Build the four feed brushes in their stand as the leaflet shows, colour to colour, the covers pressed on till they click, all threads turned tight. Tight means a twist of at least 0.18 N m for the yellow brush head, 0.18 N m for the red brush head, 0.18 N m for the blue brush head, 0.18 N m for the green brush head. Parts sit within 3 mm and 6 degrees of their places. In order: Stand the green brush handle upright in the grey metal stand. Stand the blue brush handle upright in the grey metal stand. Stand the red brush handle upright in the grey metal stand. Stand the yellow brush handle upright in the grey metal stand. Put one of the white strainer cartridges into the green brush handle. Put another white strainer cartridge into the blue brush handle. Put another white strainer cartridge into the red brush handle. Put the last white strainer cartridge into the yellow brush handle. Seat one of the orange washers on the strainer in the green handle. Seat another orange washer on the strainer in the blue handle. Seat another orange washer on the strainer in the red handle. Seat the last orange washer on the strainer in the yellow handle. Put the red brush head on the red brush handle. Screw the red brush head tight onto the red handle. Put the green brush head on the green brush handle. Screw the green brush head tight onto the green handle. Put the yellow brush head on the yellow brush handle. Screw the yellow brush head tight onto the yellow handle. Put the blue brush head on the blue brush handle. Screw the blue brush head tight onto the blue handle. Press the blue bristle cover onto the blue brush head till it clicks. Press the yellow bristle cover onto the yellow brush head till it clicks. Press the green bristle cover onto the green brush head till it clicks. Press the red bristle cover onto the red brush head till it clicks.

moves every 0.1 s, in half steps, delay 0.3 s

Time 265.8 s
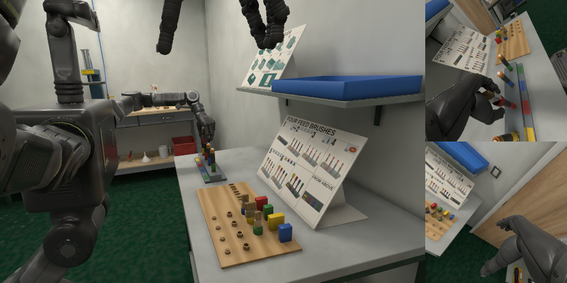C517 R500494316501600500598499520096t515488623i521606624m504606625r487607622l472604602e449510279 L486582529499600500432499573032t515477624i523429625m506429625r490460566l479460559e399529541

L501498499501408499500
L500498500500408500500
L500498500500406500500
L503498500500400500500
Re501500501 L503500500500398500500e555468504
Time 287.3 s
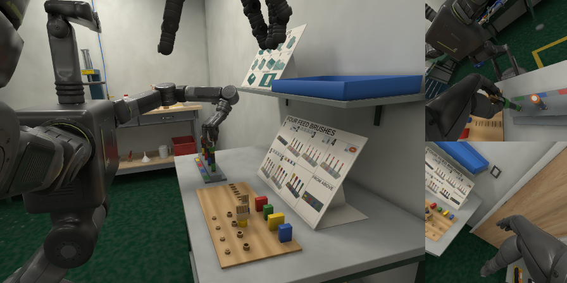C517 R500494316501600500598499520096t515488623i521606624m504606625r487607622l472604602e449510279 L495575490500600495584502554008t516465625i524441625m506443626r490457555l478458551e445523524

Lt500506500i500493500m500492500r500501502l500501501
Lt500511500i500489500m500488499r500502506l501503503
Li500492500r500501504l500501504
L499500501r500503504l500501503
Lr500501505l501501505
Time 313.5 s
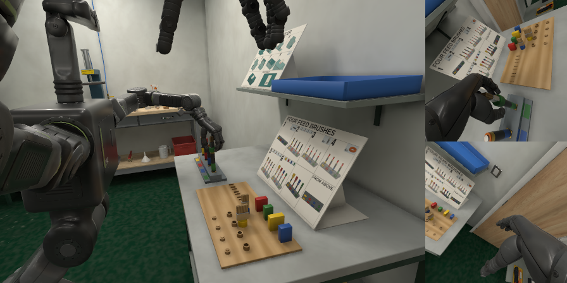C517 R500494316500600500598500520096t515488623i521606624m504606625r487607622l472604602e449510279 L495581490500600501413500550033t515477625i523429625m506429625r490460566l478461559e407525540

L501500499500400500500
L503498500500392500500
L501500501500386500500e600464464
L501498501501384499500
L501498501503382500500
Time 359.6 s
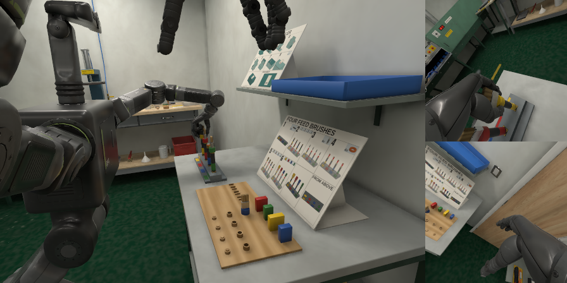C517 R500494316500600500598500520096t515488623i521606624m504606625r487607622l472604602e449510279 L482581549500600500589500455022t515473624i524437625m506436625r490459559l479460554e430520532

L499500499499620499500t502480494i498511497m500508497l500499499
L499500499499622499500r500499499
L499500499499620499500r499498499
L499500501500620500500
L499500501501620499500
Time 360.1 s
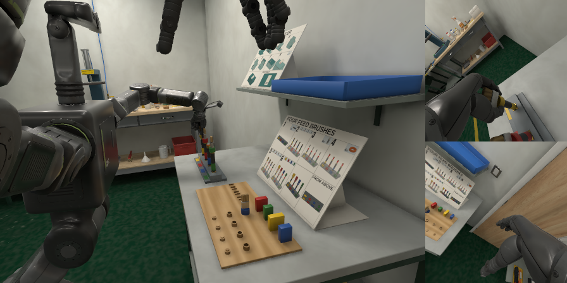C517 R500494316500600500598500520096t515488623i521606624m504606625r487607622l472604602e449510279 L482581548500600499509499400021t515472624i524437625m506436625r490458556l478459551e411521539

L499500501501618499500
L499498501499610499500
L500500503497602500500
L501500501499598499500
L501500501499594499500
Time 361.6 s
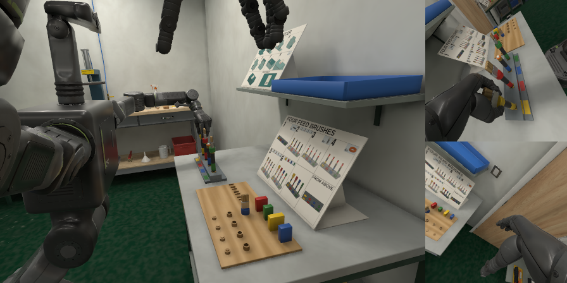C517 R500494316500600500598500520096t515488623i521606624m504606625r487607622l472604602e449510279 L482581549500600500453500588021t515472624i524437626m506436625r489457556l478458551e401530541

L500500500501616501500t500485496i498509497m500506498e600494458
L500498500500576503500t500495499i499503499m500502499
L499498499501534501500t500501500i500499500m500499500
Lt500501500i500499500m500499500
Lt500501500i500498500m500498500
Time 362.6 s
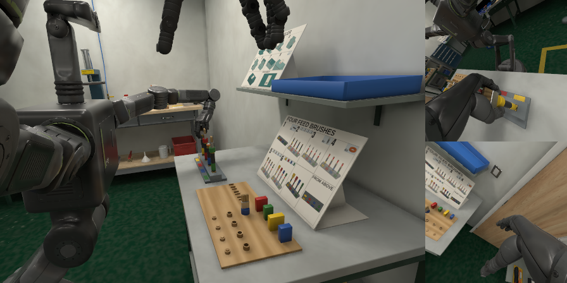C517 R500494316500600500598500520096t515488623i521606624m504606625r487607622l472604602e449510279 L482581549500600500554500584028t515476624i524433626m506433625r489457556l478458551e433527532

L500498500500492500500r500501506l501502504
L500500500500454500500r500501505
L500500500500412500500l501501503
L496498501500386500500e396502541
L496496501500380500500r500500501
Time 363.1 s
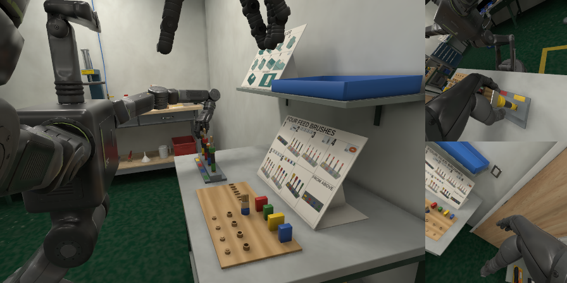C517 R500494316500600500598500520096t515488623i521606624m504606625r487607622l472604602e449510279 L483581548500600500550500586038t515480624i524427626m506427625r490459563l478461557e433527532

L496496499499378499500
L499496499500378497500
L500496497500380497500
L500496497500382497500
L500496497500388497500
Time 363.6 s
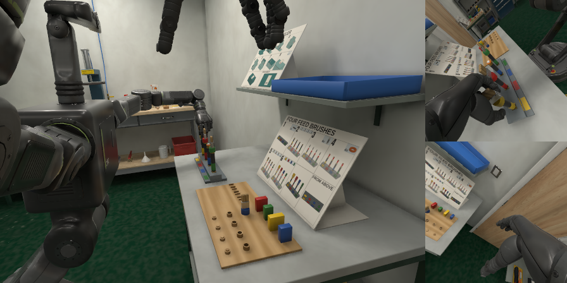C517 R500494317500600500598500520096t515488623i521606624m504606625r487607622l472604602e449510279 L482582549499600500460499592038t515480624i524427626m506427625r490460566l479461559e411528540

L501496499500396497500
L503496497500404497500
L503498497499404499500
L501498499500402500500
L501498499500402500500
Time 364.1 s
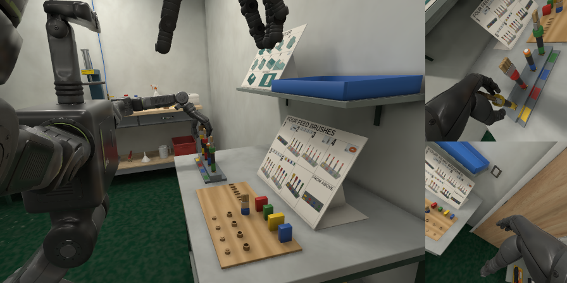C517 R500494316500600500598500520096t515488623i521606624m504606625r487607622l472604602e449510279 L482582549499600500403499523038t515480624i524427626m506427625r490460566l479461559e386535541

L501500499501400499500
L503500500500396500500
Re501500501 L503498500500388500500e569468506
L503498500501382501500
L501496501501378501500
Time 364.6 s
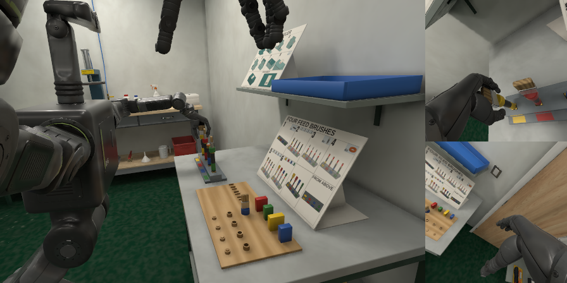C517 R500494316500600500598500520096t515488623i521606624m504606625r487607622l472604602e449510279 L482582548500600500417500444038t515480624i524427626m506427625r490460566l479461559e382536541

L501502501500378503500
L500500500500376503500e619462482
L500498500500394503500t500495500i500506500m500505500
L499498499500422503500
L499498499500454503500t500495500i500507500m500505500
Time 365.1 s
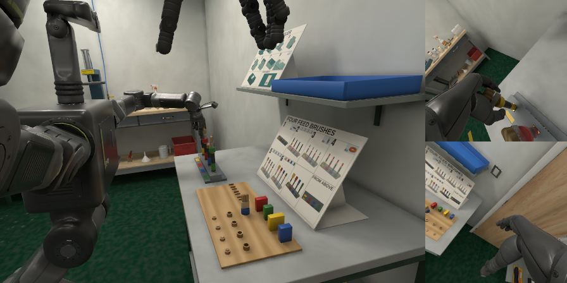C517 R500494316500600500598500520096t515488623i521606624m504606625r487607622l472604602e449510279 L482582549501600500501500400038t515480624i524427626m506427625r490460566l479461559e402528541

Lt500496500i500506500m500505500
L499498501t500496500i500506500m500505500
Lt500501500i499502499m500505500
Lt500495499i499504499m500501499
Lt501486497i499506498m500503498r500500498l500499498
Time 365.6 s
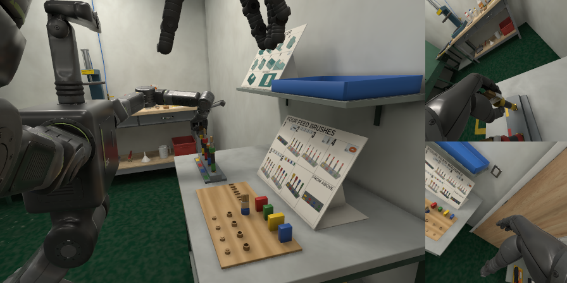C517 R500494316500600500598500520096t515488623i521606624m504606625r487607622l472604602e450510279 L482581548500600500548500412024t515474625i524435626m506434625r490460566l479461559e417525538

Lt501479494i499510497m500506497r500500497l501500497
Lt501479494m500508497l501500497
Li498512497m500509497r500500497l501499497
L499498499500502500500t502476492i497514496m500511496r500500497l501500497
L500498500500514500500t504464484i496520492m499517492l500500498
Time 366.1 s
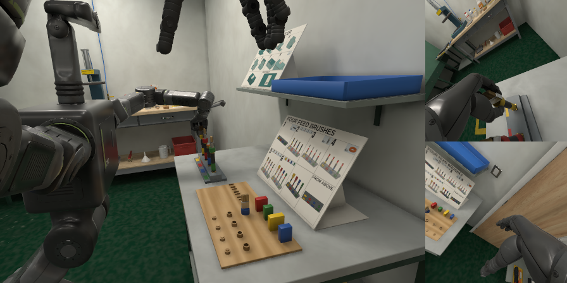C517 R500494316500600500598500520096t515488623i521606624m504606625r487607622l472604602e450510279 L482582549500600500547500412021t516472624i524437626m506435625r490460564l479461557e417525538

L500498500500532500500t504460481i496522491m499519491r500499497l500500498e475498506
L500498500499556499500t504460481i496523491m499519491
L497498500499578499500r500499497l500499498
L497498500500588500500i497523490
L497498500500592500500
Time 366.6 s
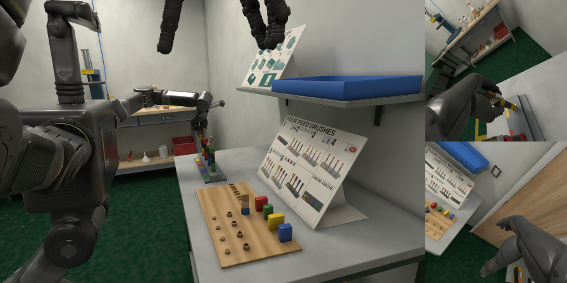C517 R500494316500600500598500520096t515488623i521606624m504606625r487607622l472604602e450510279 L483582549500600500535500406019t516471624i524437626m505437625r490459559l479461553e416525539

L499498499500592500500
L499498501500594500500i494521491r500499499l500499499
L499498501500594500500
L499498501500592500500
L499498501500582500500t502461481i497524490r500499499l500499500
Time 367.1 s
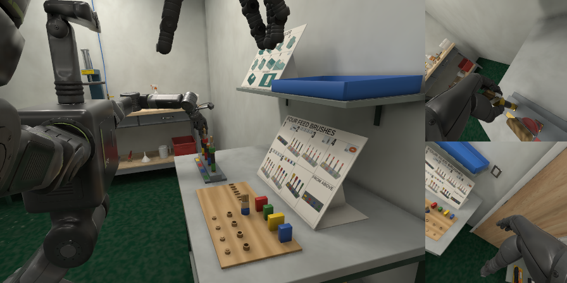C517 R500494316500600500598500520096t515488623i521606624m504606625r487607622l472604602e449510279 L482582548500600500463500407018t516471624i526439625m504437625r490459557l479460552e397530542

L499498501500572500500
L500498500499566499500
L500498500499564499500t500462482i492520492m502519491
L501498501500568500500
L501498501500574500500
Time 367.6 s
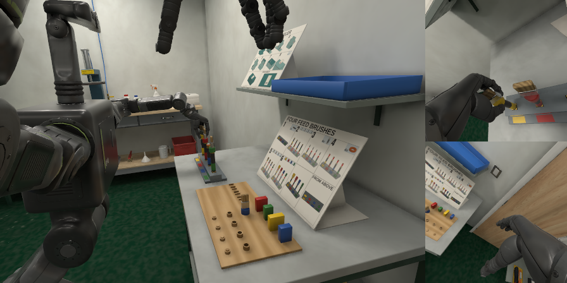C517 R500494316500600500598500520096t515488623i521606624m504606625r487607622l472604602e449510279 L482582548500600500412500453016t518470624i529440625m503437625r490457556l478458551e383536541

L501498501500576500500
L500498500500570500500t498461481i493521491
L500498500500548500500
Lt496470488i495517494m500514494
Lt497490497i499506498m500505498
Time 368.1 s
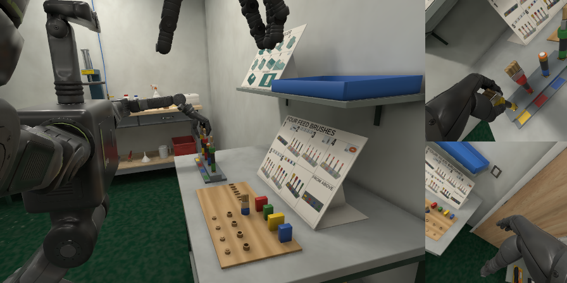C517 R500494316500600500598500520096t515488623i521606624m504606625r487607622l472604602e449510279 L482582549500600500400500509017t521470624i527439626m506437625r490457556l478458551e382537541

Lt498501500i501500500m500499500
Lt498502500i500499500m500498500
L501498499500502500500t498501500i500499500m500497500
Lt498501500i500498500m500497500
Lt498504500i500494499m500494500r500501501l500501501
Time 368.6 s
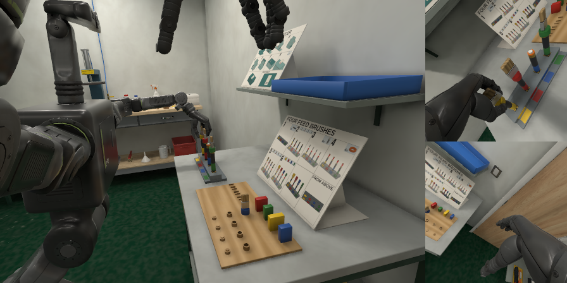C517 R500494316500600500598500520096t515488623i521606624m504606625r487607622l472604602e449510279 L482581549500600500403500524021t523472624i527437626m506436625r490457556l478458551e384536541

Lt495507500i498492499m500493500r500501504l500500503
Lt494505500i498494499m501496500l500501504
Lt495502500i498498500m501499500r500501507l501503504
Lt498499500i498500500l501502504
Lt499499500r500501504l501501504
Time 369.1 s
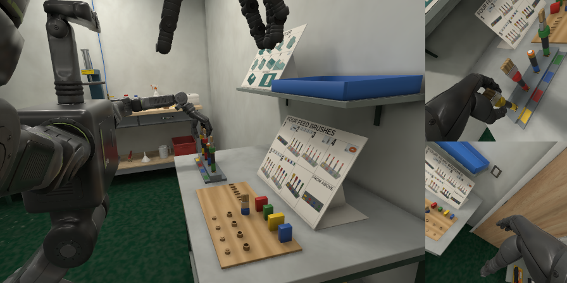C517 R500494316500600500598500520096t515488623i521606624m504606625r487607622l472604602e449510279 L482581549500600500403500524034t519478624i526429625m506428625r490458559l478459553e384536541

Lr500500502
hold
Ll500500501
hold
hold
hold
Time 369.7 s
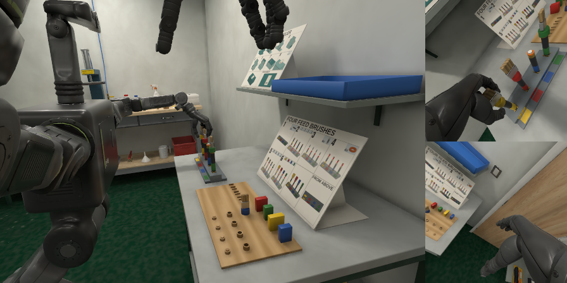C517 R500494316500600500598500520096t515488623i521606624m504606625r487607622l472604602e449510279 L482581549500600500403500524035t515478624i524428625m507428625r490459566l479461560e384536541

L501500499
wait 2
L500472500
L500444500
L501420499500500500500
L503420494t500498500i500502500m500503500
L505424480499504501500t500495500i500505500m500505500
L512436459499510501500m500505500
L520458425500518500500t499496500i500505500m500504500
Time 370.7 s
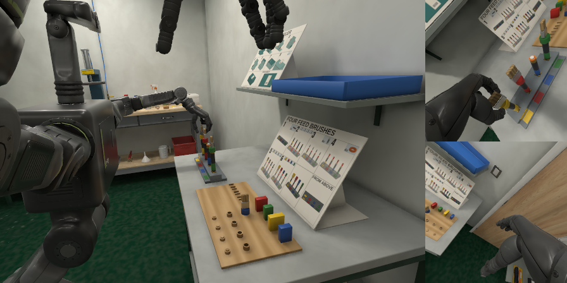C517 R500494316500600500598500520096t515488623i521606624m504606625r487607622l472604602e449510279 L482573548501600500403500524035t515478624i524428625m507428625r490459566l479461560e385535541

L529480396500524500500t500498500i500501500m500501500
L533496381501528501500t500494499i500503499m500503499r500500499l500500499
L534500377500528500500t500499500i500501500m500501500r500501500l501500500
L534500377500528500500t500495499i500503500m500503499r500500499l500500499e548476497
L533500381499526499500t500502501i500500501m500499501r500500501l500500501e551470494
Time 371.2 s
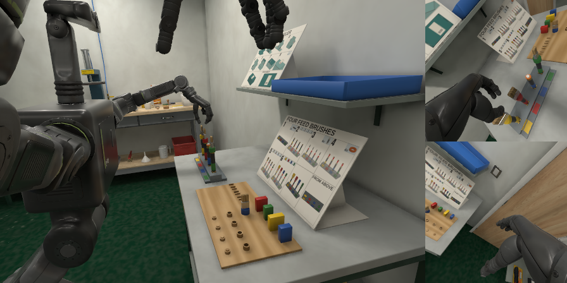C517 R500494316500600500598500520096t515488623i521606624m504606625r487607622l472604602e449510279 L486560536500600500406500534023t515473624i524434625m507434625r490459566l479461560e390532541

L533498378499528499500e564470492
L531500379499528501500i500499500e569476489
L533500378499528501500e576474485
L533504381500528500500
L533512381499528499500
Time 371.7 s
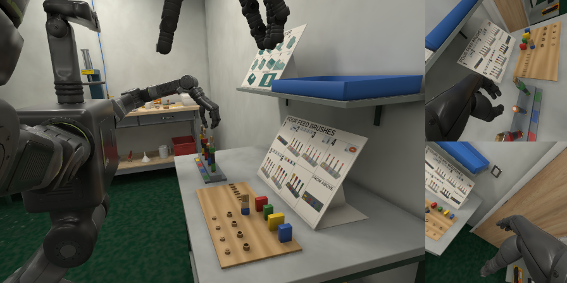C517 R500494316500600500598500520096t515488623i521606624m504606625r487607622l472604602e449510279 L494560506500600500416500555020t515471625i524436626m507435625r490460566l478461560e402526541

L531520382499528499500
L530532384499528499500e587492465
L528540388499528499500e586496461
L528548391499528499500e587500454
L528550391499528499500e589506447
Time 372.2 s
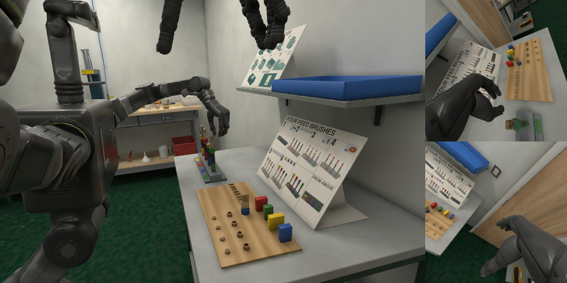C517 R500494316500600500598500520096t515488623i521606624m504606625r487607622l472604602e449510279 L503563477499600500432500573021t515471625i524436625m507435626r490460566l478461560e422521536

L529550394500526500500
L529548394499526499500
L527552392499526499500
L527550392499528499500e580526421
L527548392499528499500
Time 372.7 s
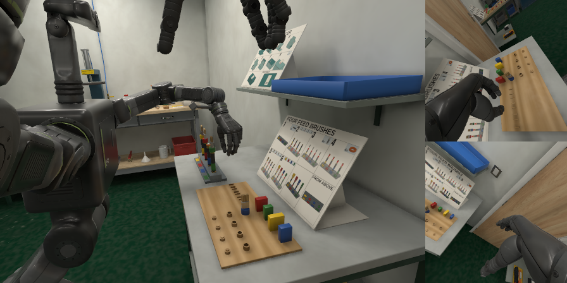C517 R500494316500600500598500520096t515488623i521606624m504606625r487607622l472604602e449510279 L510574449500600500451500587021t515471625i524436625m507435626r490460566l478461560e444521524

L526550399500526500500
L520550419499520499500
L514544446499514499500
L505526474
L500510492
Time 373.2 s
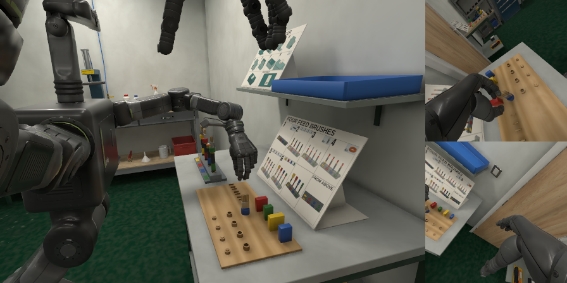C517 R500494316500600500598500520096t515488623i521606624m504606625r487607622l472604602e449510279 L518587423499600500473500596021t515471625i524436625m507435626r490460566l478461560e464529505

hold
hold
hold
hold
hold
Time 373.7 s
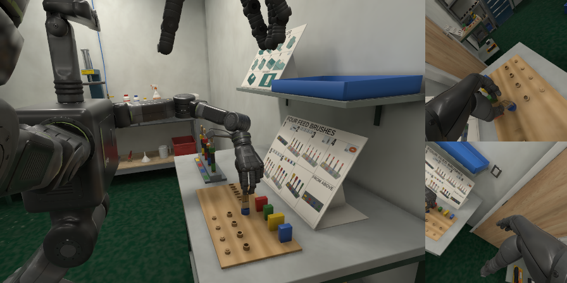C517 R500494316500600500598500520096t515488623i521606624m504606625r487607622l472604602e449510279 L520593415500600500479500598021t515471625i524436625m507435626r490460566l478461560e468534498

L496494504
hold
hold
hold
L499522501501502499500
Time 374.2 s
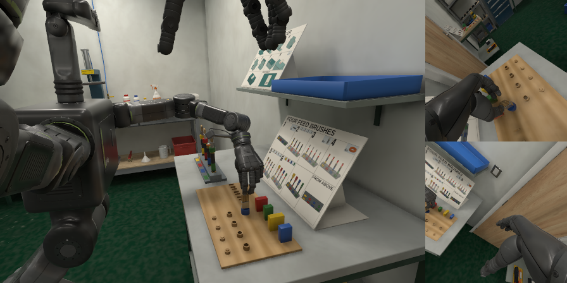C517 R500494316500600500598500520096t515488623i521606624m504606625r487607622l472604602e449510279 L520593415500600500479500598021t515471625i524436625m507435626r490460566l478461560e468534498

L499544501e504518496
L497560503e504528496
L499556501t500496500i500503500m500504500e503528494
L499542501t500493500i500505500m500506500e501524493
L499530501i500505500m500506500e503516491
L497514503t500494500i500505500m500506500
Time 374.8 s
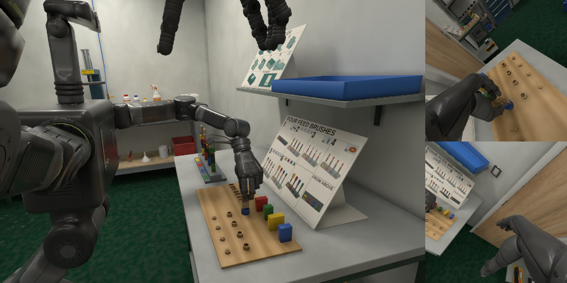C517 R500494316500600500598500520096t515488623i521606624m504606625r487607622l472604602e450510279 L520600416500600500480500598021t515471625i524436625m507435626r490460566l478461560e468537498

Lt500494500i500505500m500506500
Lt500498499i500501500m500502499
Lt500492497i499502499m499503498r500500499l500500499
Lt501487495i499505498m499506497r500500497l501500497
Lt501484494i499507497m499507496
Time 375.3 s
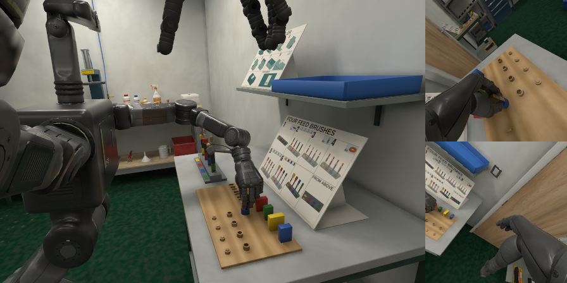C517 R500494316500600500598500520096t515488623i521606624m504606625r487607622l472604602e449510279 L520607415500600500480500598008t515465625i524442626m507442627r490460566l478461560e469541497

Lm500508496r500500497l501499497
L497486503i498508497r500500497l501500497
L496462507500496500500r500500497l500500498
L495442517500488500500r500500497l500500498
L489438531500478500500
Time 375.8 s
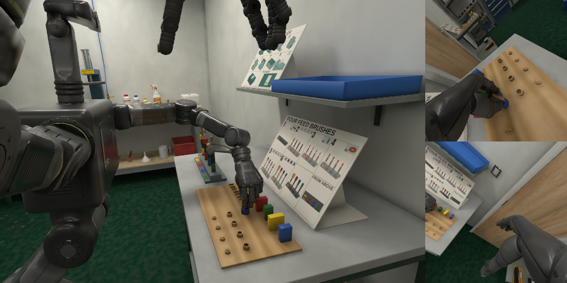C517 R500494316500600500598500520096t515488623i521606624m504606625r487607622l472604602e449510279 L520607416500600500480500598006t515463624i524442625m506442625r490460563l479461557e468541497

L485444544500468500500i499507498r500499497l500499498e471442547
L481452554500462500500e464440551
L482456558499458501500e460440550
Re494498497 L482458558499458501500r499499498l500499498e458444546
L482458558500458500500e455442540
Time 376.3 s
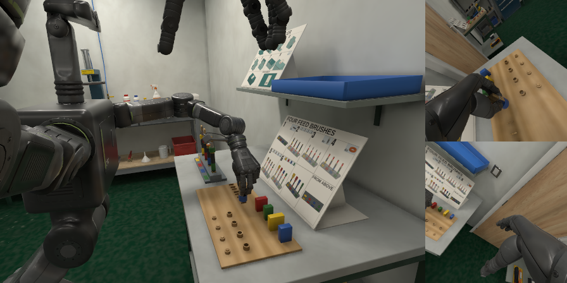C517 R500494316500600500598500520096t515488623i521606624m504606625r487607622l472604602e449510279 L518596421500600500467500594006t515463624i523442625m507442625r491460559l479460553e465532504

L479456558500458500500
L479460558501458501500r500498499l500499500
L482458558501458501500
L482460558501458501500
L482458558500458500500
